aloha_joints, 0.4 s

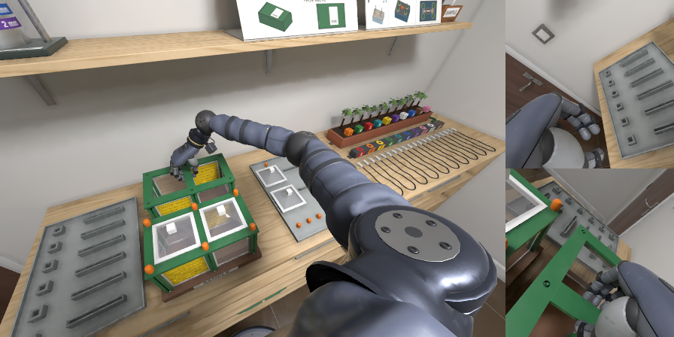R joints 71 35 -70 66 101 -66 -55, 638 -163 197, 3 0 -100, 24 97 1, 25, tips 15 27 124, 21 66 125, 5 67 125, -12 66 122, -28 65 109. L joints 63 96 -50 131 78 -69 40, 420 370 351, 0 0 -100, -100 0 0, 18, tips 15 -30 124, 24 -63 125, 6 -64 126, -10 -40 66, -22 -39 59. Torso joints 837. Base. Head -38 44. Camera 115 -51 693, 57 -45 -69, -62 -78 0
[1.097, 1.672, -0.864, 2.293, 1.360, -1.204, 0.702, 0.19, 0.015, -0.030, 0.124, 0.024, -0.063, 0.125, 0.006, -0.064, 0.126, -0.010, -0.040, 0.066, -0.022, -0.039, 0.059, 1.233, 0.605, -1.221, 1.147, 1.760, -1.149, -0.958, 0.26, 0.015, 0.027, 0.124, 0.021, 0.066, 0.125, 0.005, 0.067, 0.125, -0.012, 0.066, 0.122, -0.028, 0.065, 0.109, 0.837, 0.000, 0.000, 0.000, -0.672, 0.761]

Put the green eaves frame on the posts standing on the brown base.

[1.097, 1.673, -0.864, 2.294, 1.360, -1.203, 0.702, 0.19, 0.015, -0.030, 0.124, 0.024, -0.063, 0.125, 0.006, -0.065, 0.125, -0.010, -0.041, 0.065, -0.021, -0.039, 0.059, 1.223, 0.603, -1.221, 1.143, 1.757, -1.142, -0.964, 0.10, 0.016, 0.045, 0.119, 0.021, 0.057, 0.123, 0.005, 0.061, 0.123, -0.012, 0.063, 0.121, -0.028, 0.065, 0.109, 0.838, 0.000, 0.000, 0.000, -0.670, 0.762]
